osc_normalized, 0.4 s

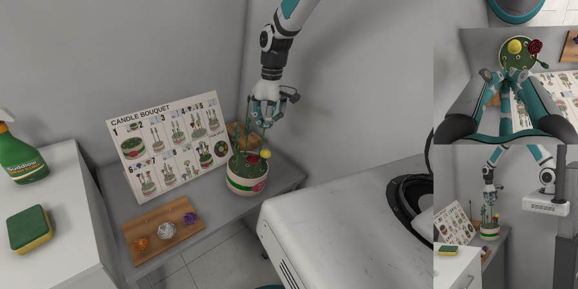R 525 -23 249, -10 1 -100, 67 74 -6, 6, tips 0 -13 147, 11 -4 147, 6 8 147, -6 8 147, -11 -4 147. Camera 20 334 628, 73 -27 -62, -33 -94 2

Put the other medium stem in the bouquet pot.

[0.000, 0.002, -0.062, 0.004, -0.001, 0.000, 0.91, 0.000, 0.000, 0.000, 0.000, 0.000, 0.000, 0.000, 0.000, 0.000, 0.000, 0.000, 0.000, 0.000, 0.000, 0.000]
